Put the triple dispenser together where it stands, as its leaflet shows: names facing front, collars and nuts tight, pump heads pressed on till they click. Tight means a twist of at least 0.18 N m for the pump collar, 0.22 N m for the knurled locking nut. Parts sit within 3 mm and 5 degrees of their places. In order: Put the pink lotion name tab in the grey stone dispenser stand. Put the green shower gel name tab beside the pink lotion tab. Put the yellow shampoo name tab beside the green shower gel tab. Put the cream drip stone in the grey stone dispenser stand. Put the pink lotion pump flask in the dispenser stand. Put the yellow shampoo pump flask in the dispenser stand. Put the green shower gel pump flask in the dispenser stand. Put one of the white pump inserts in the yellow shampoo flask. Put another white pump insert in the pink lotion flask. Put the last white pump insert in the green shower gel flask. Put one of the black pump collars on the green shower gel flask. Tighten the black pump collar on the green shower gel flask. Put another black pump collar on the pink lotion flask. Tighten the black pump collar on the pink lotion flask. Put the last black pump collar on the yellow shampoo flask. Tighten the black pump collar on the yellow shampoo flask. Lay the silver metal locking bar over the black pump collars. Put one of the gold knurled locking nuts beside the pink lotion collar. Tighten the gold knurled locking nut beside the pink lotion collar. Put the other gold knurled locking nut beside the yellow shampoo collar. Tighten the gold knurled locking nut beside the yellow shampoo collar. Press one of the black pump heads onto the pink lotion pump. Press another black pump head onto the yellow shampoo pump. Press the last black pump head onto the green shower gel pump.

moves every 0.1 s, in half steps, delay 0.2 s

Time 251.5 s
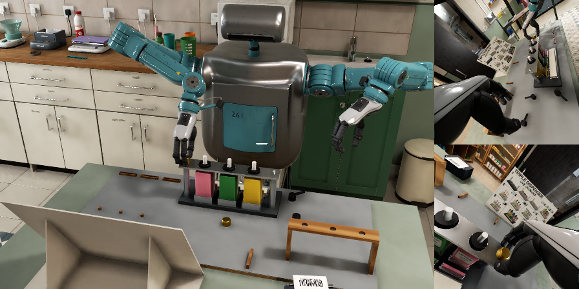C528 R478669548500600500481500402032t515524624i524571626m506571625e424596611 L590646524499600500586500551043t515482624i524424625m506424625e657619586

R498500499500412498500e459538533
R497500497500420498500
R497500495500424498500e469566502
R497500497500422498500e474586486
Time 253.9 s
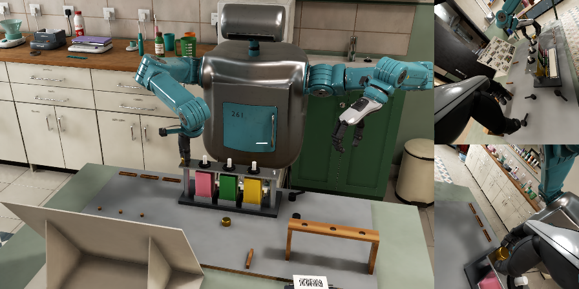C528 R478669547499600501484499599032t515524624i524570626m506570625e451613583 L590646524500600500586500551043t515482624i524424625m506424625e657619586

R500500500500502500500t500505500i500494500m500494500
R500500500500506500500t500504500i500494500m500500499
R500500500500530500500t500502499i499498499m500497498
R500502500500558500500t501509497i499496498m500493497e477502508
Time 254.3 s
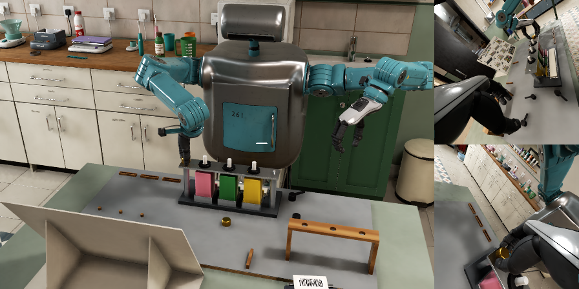C528 R477669547499600501486499599021t515529625i524564626m506565626e451613583 L590646524500600500586500551043t515482624i524424625m506424625e657619586

R500502500500586500500t502512496i498494497m500491497
R500500498500608500500m499493498e436500531
R498500500500616500500t502512497m499493498
R498500500500616500500t501514496i499493498m499492497e401520558
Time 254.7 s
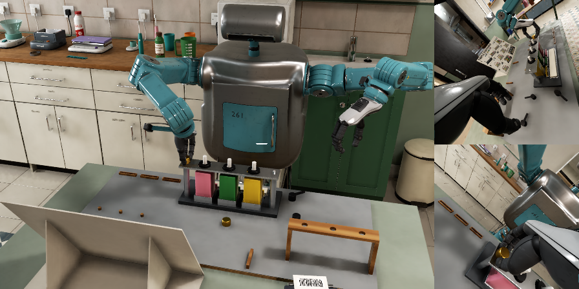C528 R477669547499600501544499590018t515530624i524563625m507563625e442614586 L590646524500600500586500551043t515482624i524424625m506424625e657619586

R500500500500616500500t501515495i499492498m500491497e398530569
R498500500500618500500t501516495
R498500500500618500500t501515495i499493498m500492497e425484585
R500500500500616498500t502516495i499492498m500491497
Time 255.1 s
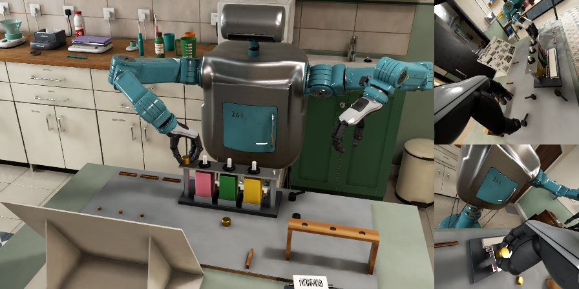C528 R477669548499600501597500524018t515530624i524563625m506563625e422617600 L590646524500600500586500551043t515482624i524424625m506424625e657619586

R500500502500606498500e464456575
R500500502500596498500
R500500502500584500500e510428541
R502498501500570500500
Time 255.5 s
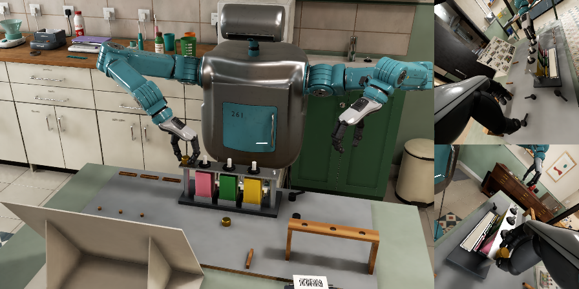C528 R477669548501600501585500447018t515530624i525562625m507563625e414608615 L590646524500600500586500551043t515482624i524424625m506424625e657619586

R502500501500562500500
R502500501500560500500
R502500501502558500500e550436502
R502500501502558501500e525476494
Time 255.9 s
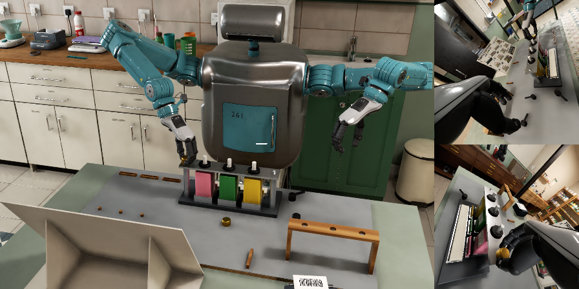C528 R477669548501600500550499413018t514530624i524562625m507563625e423590620 L590646524500600500586500551043t515482624i524424625m506424625e657619586

R500500502502560501500e507504486
R502500501500562502500e500516477
R502502501500574502500e502528460
R502502501500596502500e520532435
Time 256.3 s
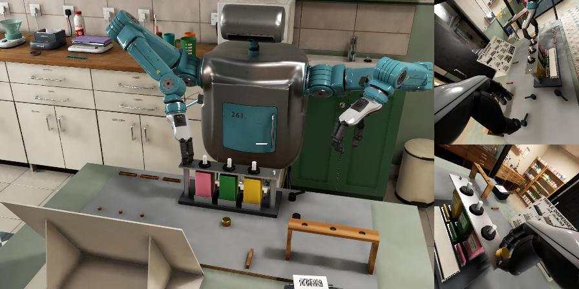C528 R477669548501600500508500400018t514530624i524562625m507563626e425589617 L590646524500600500586500551043t515482624i524424625m506424625e657619586

R502500500502612501500t505516495m499490496
R502500500502618501500
R502500500501620504500
R502500500501620504500e596498438
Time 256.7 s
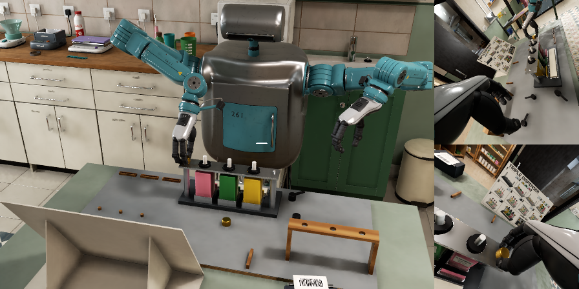C528 R477669548502600499436501423018t515530624i525562625m506563625e435591604 L590646524500600500586500551043t515482624i524424625m506424625e657619586

R502500500500618502500
R502500500502618501500
R501500498502618501500e561528457
R501500498502618501500
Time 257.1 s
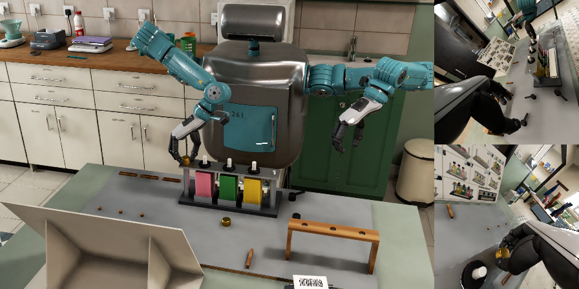C528 R477669548500600499400500500018t516530624i524562625m506562625e452593592 L590646524500600500586500551043t515482624i524424625m506424625e657619586

R502500500502608501500e539526474
R502500500502588500500e561494488
R501498498500560500500e564478500
R501498498500528500500
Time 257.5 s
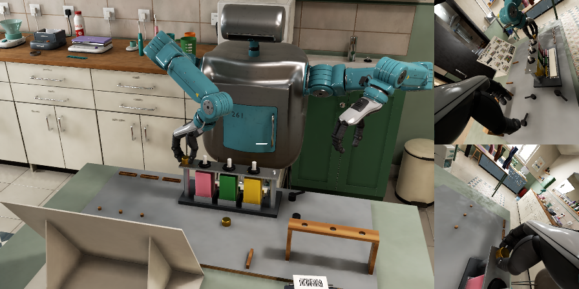C528 R477669548499600500428499570018t516530624i524562625m506562625e463596587 L590646524500600500586500551043t515482624i524424625m506424625e657619586

R501498498
hold
hold
R501498498500500500500t501509498i499496499m500496499
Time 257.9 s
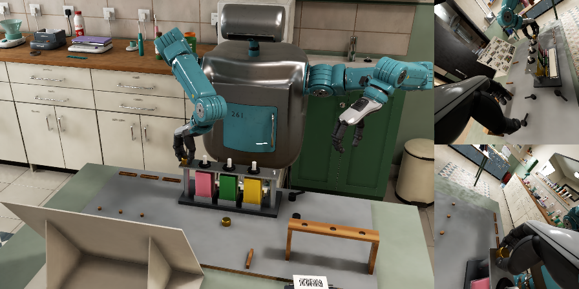C528 R477669548498600500438499578018t515530624i524562625m506563625e467595587 L590646524500600500586500551043t515482624i524424625m506424625e657619586

R501498498500502500500t500499500i500499500m500499500
Ri500501500m500501500e506498500
R502500500501496498500t500498500i500501500
R502500500501472498500t501498500i500502500m500502500e486500502
R502502500502446500500t500497500i500503500m500502500e470500506
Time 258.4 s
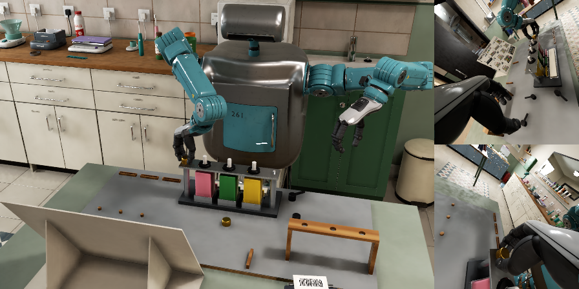C528 R477669547498600500438499578021t515528624i525564626m506565626e468594587 L590646524500600500586500551043t515482624i524424625m506424625e657619586

R500502502502420500500t500496500i500506499m500506499e466490513
R500500502501400498500i499505500m500506499e457484519
R500500502500392498500e436492523
R500500502500392500500m500501500e422504524
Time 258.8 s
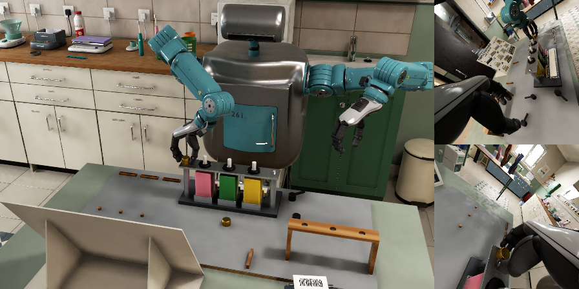C528 R477669548499600500406499533031t515524624i524569625m506570625e460592590 L590646524500600500586500551043t515482624i524424625m506424625e657619586

R500500502500392500500m500499500e419508529
R500500500498392499500
R500500500498392499500
R500500502500392498500e415510555
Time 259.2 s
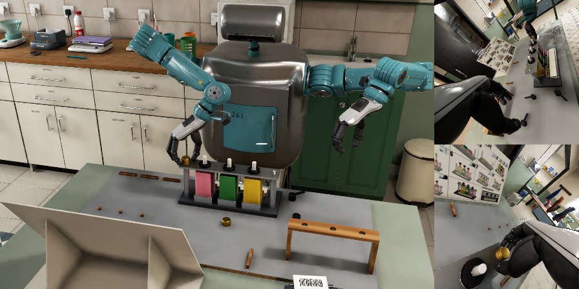C528 R478669548500600499411500454032t515524624i524571626m506571625e443593596 L590646524500600500586500551043t515482624i524424625m506424625e657619586

R500500500500392498500
R498500500500394498500e412532566
R496502501500398500500
R498502499500400500500
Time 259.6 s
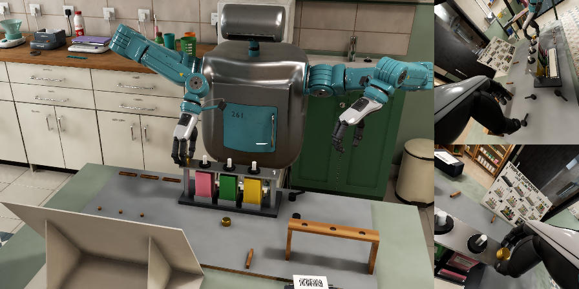C528 R478669548501600500472500404032t515524624i524571626m506571625e425597609 L590646524500600500586500551043t515482624i524424625m506424625e657619586

R498502499501408498500e451534543
R498500499500418498500
R497500497500424498500e474544511
R497502497500422498500e476570494
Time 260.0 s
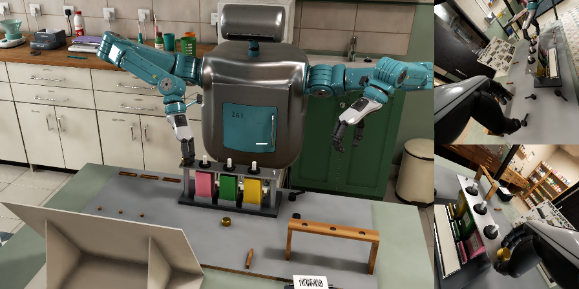C528 R477669548500600500539500408032t515524624i524571626m506571625e414605618 L590646524500600500586500551043t515482624i524424625m506424625e657619586

R497502497500420498500e479586481
R498502499500414500500e495586466
R498502499500404502500
R500500500500396500500
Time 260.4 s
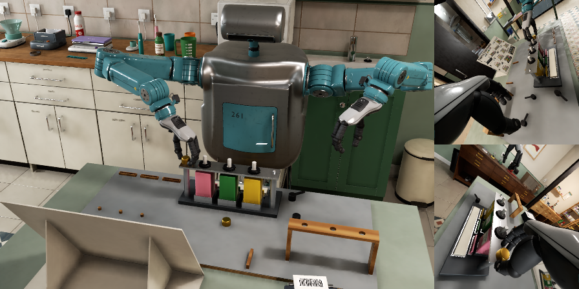C528 R477669548501600501584500446032t515524624i524571626m506570625e410621614 L590646524500600500586500551043t515482624i524424625m506424625e657619586

R502500500500390500500
R501502498500390500500
R501502498500390500500e575504421
R502500500500390500500e583488427
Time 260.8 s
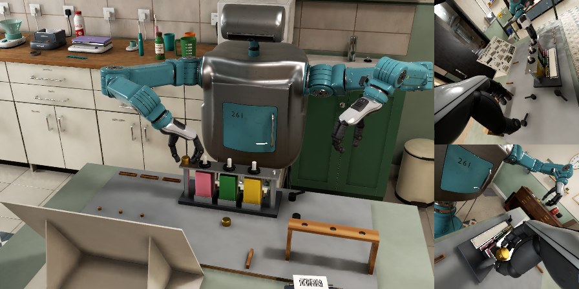C528 R477669548501600501598499522032t515524624i524571626m506570625e420628600 L590646524500600500586500551043t515482624i524424625m506424625e657619586

R502500500499390502500
R501500498499390502500e587480445
R501500498499392502500e584452458
R500500498497398505500e577432472
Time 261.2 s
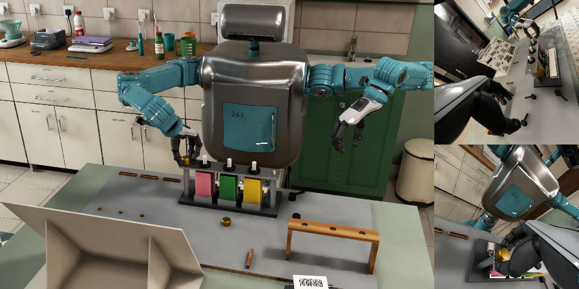C528 R478669548502600502551498586032t515524624i524571626m506570625e437626586 L590646524500600500586500551043t515482624i524424625m506424625e657619586

R498498500497414505500t500499501e562436484
R498498500499438504500e542454495
R498500499500468502500
hold
